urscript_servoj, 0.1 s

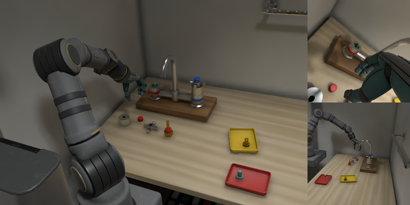R joints -65 28 -45 104 -15 31 60, 518 162 119, 0 -1 -100, 94 -34 1, 40, tips 13 13 104, 18 66 105, 3 66 105. Torso joints 461. Base. Camera -385 -404 763, 74 40 -54, 43 -90 -8
servoj([-1.1427, 0.4819, -0.7902, 1.8088, -0.2704, 0.5406, 1.0398])
rq_move(129)
set_thumb([0.013, 0.013, 0.104])
set_index([0.018, 0.066, 0.105])
set_middle([0.003, 0.066, 0.105])
set_torso([0.461])
set_base([0.000, 0.000, 0.0000])

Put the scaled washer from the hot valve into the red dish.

servoj([-0.8762, 0.6942, -0.6294, 1.4435, -0.1179, 0.6410, 0.9015])
rq_move(127)
set_index([0.018, 0.065, 0.105])
set_middle([0.003, 0.065, 0.105])
set_base([0.000, 0.000, 0.0002])
